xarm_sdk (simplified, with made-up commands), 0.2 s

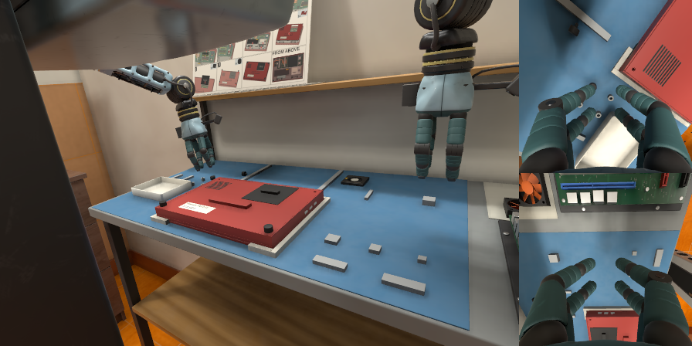R 368 -227 927, 0 0 -100, -100 0 0, 26, tips 19 -21 131, 19 21 131, -19 21 131, -19 -21 131. L 438 365 870, 0 -21 -98, -81 -57 12, 26, tips 19 21 131, 19 -21 131, -19 -21 131, -19 21 131. Base. Camera -114 -250 1073, 76 57 -30, 57 -81 -11
right.set_servo_cartesian([367.9, -226.9, 927.3, -179.7, 0.1, -90.1])
right.set_gripper_position(196)
right.move_thumb(18.6, -20.8, 131.3)
right.move_index(18.6, 21.2, 131.4)
right.move_middle(-18.6, 21.2, 131.4)
right.move_ring(-18.6, -21.2, 131.4)
left.set_servo_cartesian([438.0, 365.0, 870.5, 173.0, -10.0, -53.8])
left.set_gripper_position(201)
left.move_thumb(18.6, 21.4, 131.0)
left.move_index(18.6, -21.2, 131.1)
left.move_middle(-18.6, -21.4, 131.5)
left.move_ring(-18.6, 21.3, 131.3)
base.move(0.0, 0.0, 0.0)

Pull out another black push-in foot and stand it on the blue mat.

right.set_servo_cartesian([368.0, -226.8, 927.3, -179.8, 0.2, -90.1])
right.set_gripper_position(199)
right.move_thumb(18.6, -21.0, 131.3)
right.move_index(18.6, 21.5, 131.5)
right.move_middle(-18.6, 21.5, 131.5)
right.move_ring(-18.6, -21.3, 131.5)
left.set_servo_cartesian([441.4, 360.9, 871.0, 166.0, -11.0, -29.0])
left.set_gripper_position(203)
left.move_thumb(18.6, 21.8, 131.6)
left.move_index(18.6, -21.2, 131.8)
left.move_middle(-18.6, -21.8, 131.4)
left.move_ring(-18.6, 21.6, 131.2)
base.move(-0.1, 0.0, 0.0)
